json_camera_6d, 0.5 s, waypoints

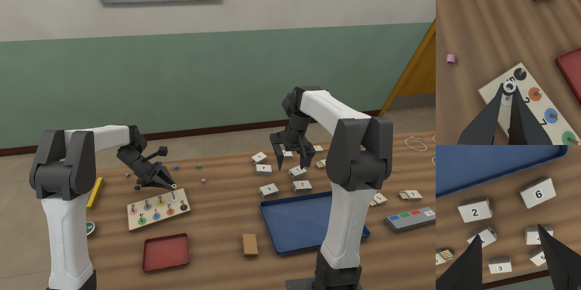R 250 75 723, -2 74 67, -100 4 -7, 75. L -151 137 706, 65 70 29, -38 63 -67, 15. Camera 1453, 0 -75 -66
{"right": {"position": [0.250, 0.075, 0.723], "rotation": [0.078, 0.670, -0.739, -0.997, 0.036, -0.073], "gripper": 0.075}, "left": {"position": [-0.151, 0.137, 0.706], "rotation": [0.658, -0.323, -0.680, -0.383, 0.634, -0.672], "gripper": 0.015}}

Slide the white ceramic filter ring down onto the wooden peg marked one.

{"right": {"position": [0.250, 0.075, 0.723], "rotation": [0.078, 0.670, -0.738, -0.997, 0.036, -0.074], "gripper": 0.075}, "left": {"position": [-0.152, 0.146, 0.710], "rotation": [0.655, -0.393, -0.646, -0.338, 0.612, -0.715], "gripper": 0.014}}
